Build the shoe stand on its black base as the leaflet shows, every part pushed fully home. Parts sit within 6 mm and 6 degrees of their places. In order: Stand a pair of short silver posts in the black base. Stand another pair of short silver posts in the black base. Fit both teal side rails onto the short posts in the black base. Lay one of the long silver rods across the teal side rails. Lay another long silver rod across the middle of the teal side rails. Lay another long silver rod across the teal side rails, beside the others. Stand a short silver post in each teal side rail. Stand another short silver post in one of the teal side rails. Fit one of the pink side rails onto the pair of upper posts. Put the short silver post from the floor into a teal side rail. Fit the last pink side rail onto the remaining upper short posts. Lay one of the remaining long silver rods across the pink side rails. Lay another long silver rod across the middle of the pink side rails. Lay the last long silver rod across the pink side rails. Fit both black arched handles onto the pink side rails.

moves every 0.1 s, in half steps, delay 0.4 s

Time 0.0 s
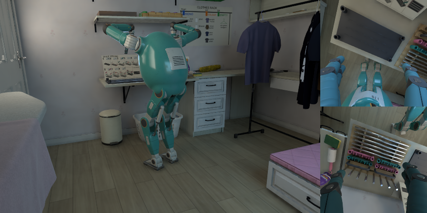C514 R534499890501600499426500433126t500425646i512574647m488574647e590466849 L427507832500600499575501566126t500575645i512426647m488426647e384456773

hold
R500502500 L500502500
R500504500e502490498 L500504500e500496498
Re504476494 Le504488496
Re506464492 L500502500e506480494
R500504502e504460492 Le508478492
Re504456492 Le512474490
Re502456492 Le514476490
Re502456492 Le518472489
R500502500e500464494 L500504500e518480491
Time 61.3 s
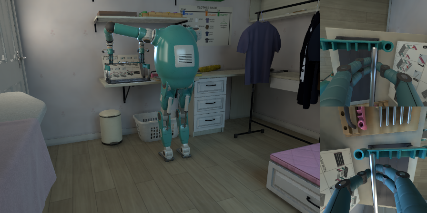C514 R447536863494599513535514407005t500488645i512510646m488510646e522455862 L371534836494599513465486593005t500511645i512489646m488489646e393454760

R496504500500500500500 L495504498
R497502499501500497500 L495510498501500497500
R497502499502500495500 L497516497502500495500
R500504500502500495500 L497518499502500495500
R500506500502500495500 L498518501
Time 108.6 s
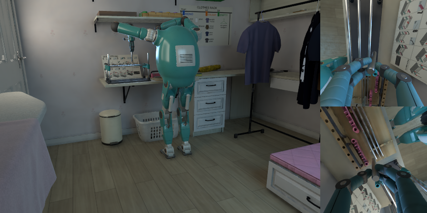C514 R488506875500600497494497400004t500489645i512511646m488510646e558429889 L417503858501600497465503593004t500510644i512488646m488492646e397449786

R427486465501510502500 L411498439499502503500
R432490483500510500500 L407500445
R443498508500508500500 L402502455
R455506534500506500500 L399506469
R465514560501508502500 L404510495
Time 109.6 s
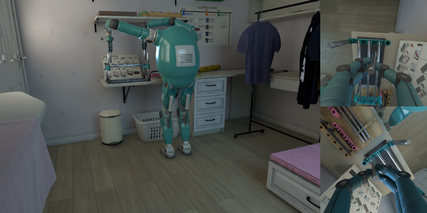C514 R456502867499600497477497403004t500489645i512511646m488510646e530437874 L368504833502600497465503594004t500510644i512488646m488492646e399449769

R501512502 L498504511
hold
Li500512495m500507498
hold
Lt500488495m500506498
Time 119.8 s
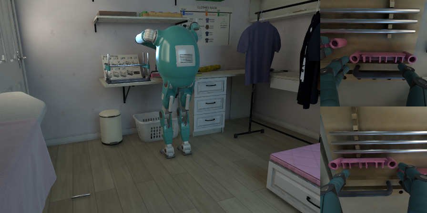C514 R542558905499600500408499461111t500435646i512563647m488563647e591443901 L499557902500600500405500469112t500565645i512436647m488436647e442476859

Le527440509
L502500499e531442508
Le533444507
Le537446508
Le540450504
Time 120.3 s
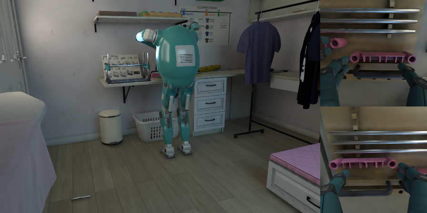C514 R542558905499600500408499461111t500435646i512563647m488563647e591443901 L499557902500600500405500469112t500565645i512436647m488436647e446467860

Le544452503
R500500500 Le534466500
L500502500
hold
hold
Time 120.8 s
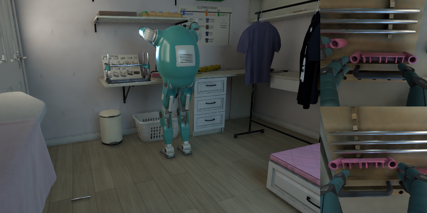C514 R542558905499600500408499461111t500435646i512563647m488563647e591443901 L499557902500600500405500469112t500565645i512436647m488436647e456453862

hold
R490516495 L512520504
R481532490501500497500 L520538508503502501500
R486538492e481536513 L515544505
R495532498e507540512 L505532502
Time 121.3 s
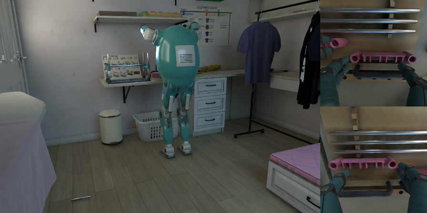C514 R542559905499600500408499461111t500435646i512563647m488563647e591443901 L499557902500600500405500469112t500565645i512436647m488436647e458451862

R502526499500502500500e514536510 L500526500
R501516502e510522505 L501516502500500500500
R500508500 L500510500
hold
R500500500
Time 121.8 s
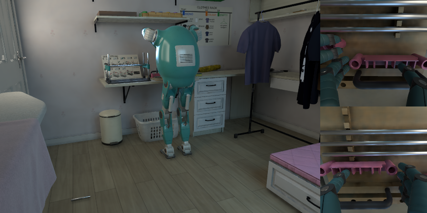C514 R539567903501600500408501461111t500435646i512563647m488563647e588452904 L502566903500600501405500470112t500565645i512436647m488436647e462458864

hold
Rt500505500i500496500m500496500 Lt500496500i500504500m500504500
Rt500506500i500490500m500490500 Lt500489500i500511500m500511500
Ri500495500 Lt500493501i500506501m500506501
Rt500498500i500501500m500501500 Lt500484502i500512502m500513502
Rt500511502i500494501m500495501 Lt500472501i500520502m500520502
Rt500524502i500484502m500485502 Lt500469500i500523501m500523501
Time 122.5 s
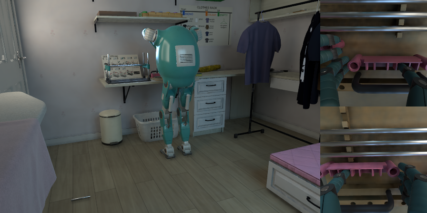C514 R539568903501600500408501461107t500438646i512562647m488561647e589453904 L502568903500600500405500470108t500563645i512438647m488438647e462459864

Rt500533500i500475501m500476501 L500500500t500468498i500524500m500525500
hold
Rt500532498i500474500m500475500 Lm500526500
Lt500469499
hold
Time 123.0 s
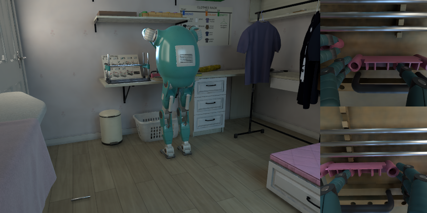C514 R539568903501600500408501461100t500441646i512558647m488558647e589453904 L502567903500600500405500469100t500559646i512443647m488442647e462459864

Rt500531499
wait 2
Le520482501
Le540470500
Le547468500
Le546472498
Le544478499
Le544480497
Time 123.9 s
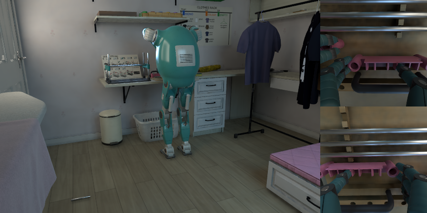C514 R539568903501600500408501461099t500441646i512558647m488558647e589453904 L502567903500600500405500469099t500559646i512443647m488442647e466456864

Le544484497
Le541486495
Le535490496
hold
hold
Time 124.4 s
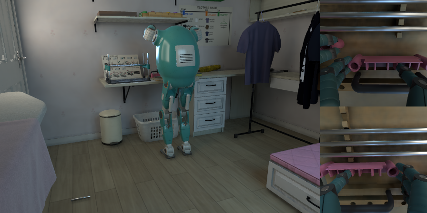C514 R539568903501600500408501461099t500441646i512558647m488558647e589453904 L502567903500600500405500469099t500559646i512443647m488442647e478450864

hold
L500486500
L501468497
L505444490500504500500
L509426478500506500500
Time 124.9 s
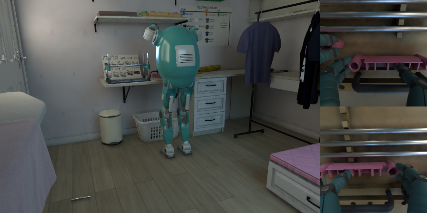C514 R539568903501600500408501461099t500441646i512558647m488558647e589453904 L502567903500600500405500469099t500559646i512443647m488442647e483449863

L513412465500512500500
R500498500 L516408458500518500500
R500488500 L517406453498522501500
R499476498 L519406453498524501500
R493462494500496500500 L518408451500524500500
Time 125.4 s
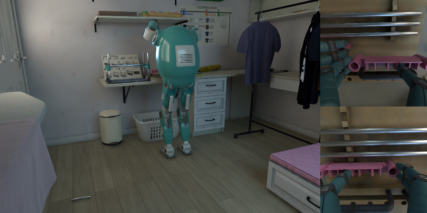C514 R539568903501600500408501461099t500441646i512558647m488558647e589453904 L504551898500600501403500474099t500559646i512443647m488442647e482434858

R488450490500492500500 L515408449498524501500
R474442482500484500500 L508408448498524501500e452440445
R464442473500478500500 L499410445498524501500e421456453
R458444468500474500500 L482414445500524500500e403468453
R456450467499472498500 L466422442498524501500e398478450
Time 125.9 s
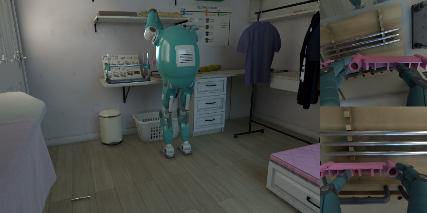C514 R538560902500600501409501458099t500441646i512558647m488558647e590448903 L508526885500600501400500496099t500559646i512443647m488442647e480412843

R453452466500472500500 L451430442498524501500e393490448
R453452464500472500500 L436438443500524500500e392496438
R453456464500470500500 L424454445500524500500e397504434
R453458464500470500500 L417466448498524501500e391522436
R451456465500472500500 L408474453498522501500e396532432
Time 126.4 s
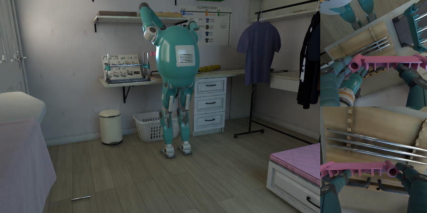C514 R527545894500600501422501438099t500441646i512558647m488558647e585439900 L502503869500600501402500519099t500559646i512443647m488442647e455404829

R452460462497474499500 L403482457498522501500
R452458462498472501500 L404488459498524501500
R452458462500472500500 L402494460498524501500e416560424
R451458465500472500500 L400494460501524502500e422568416
R451458465500472500500 L400494460501524502500
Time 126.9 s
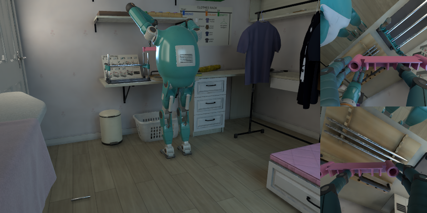C514 R514534884501600500441501419099t500441646i512558647m488558647e576434896 L479494856501600501409500541099t500559646i512443647m488442647e426409809

R452456462500472500500 L400492460499524503500
R452458462500472500500 L400492460499522503500
R453458464501472502500 L400492460499522503500
R453458464501472502500 L401492462499524503500
R453458464500472500500 L401492462501524502500
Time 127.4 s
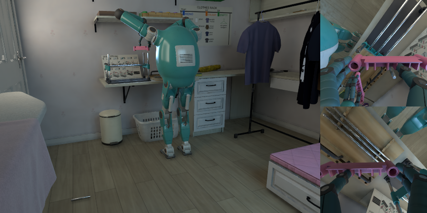C514 R501522875500600500465500406099t500441646i512558647m488558647e566430893 L452492845501600501421500561099t500559646i512443647m488442647e407427785

R453458464500472500500 L401492462501524502500
R453458464500472500500 L400494460498524501500
R453458464500470500500 L401494462499524503500
R453458464500472500500 L401492462499524503500
R453458464500472500500 L401492462501524502500
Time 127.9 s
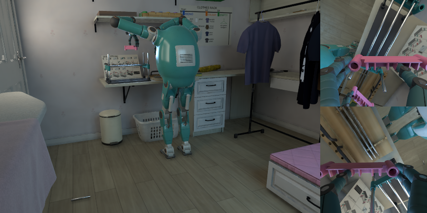C514 R488511865500600500491500400099t500441646i512558647m488558647e556428887 L425490834501600501436500577099t500559646i512443647m488442647e401446764

R452458462500472500500 L400492460501524502500
R453458464501472502500 L400492460499524503500
R453458464501472502500 L401492462499522503500
R455458465500474500500 L405494463499520503500
R458462468502482499500 L415494467501514502500
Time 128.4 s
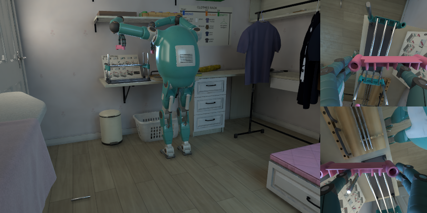C514 R475499855500600500518500402099t500441646i512558647m488558647e544427880 L398489823501600501455500589099t500559646i512443647m488442647e403455752

R467470474500490500500 L431494474501508502500
R476480481501494502500 L453496483
R486488490 L476498492
R494494496 L490498497
hold
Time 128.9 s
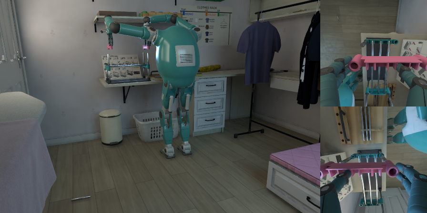C514 R463489846500600500537500407099t500441646i512558647m488558647e534426870 L374487813501600501469500595099t500559646i512443647m488442647e404455750

hold
hold
hold
hold
hold
R510516509499500498500 L494516507492498496500
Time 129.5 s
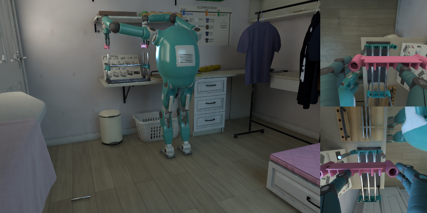C514 R461487845499600500539501408099t500441646i512558647m488558647e533426869 L371487812500600500470500595099t500559646i512443647m488442647e404455751

R516532515 L490534512485494493500
R512538515 L492538512488496496500
R504534505 L498532505
R499528498 L500530500
R499526496 L500528496
R500522500 L502516495
R501520502 L502506495
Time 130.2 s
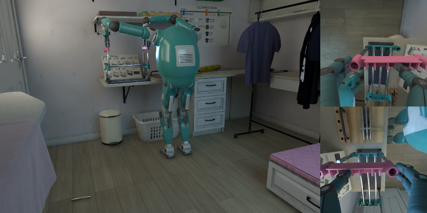C514 R464494847500600500539500408099t500441646i512558647m488558647e534429872 L369493814503600493467508594099t500559646i512443647m488442647e403452754

R500518500 L502500495
R500516500 L501502497
R501514502 L501514497507500502500
R501514502 L500524496512500504500
R499512498 L500522496510500505500
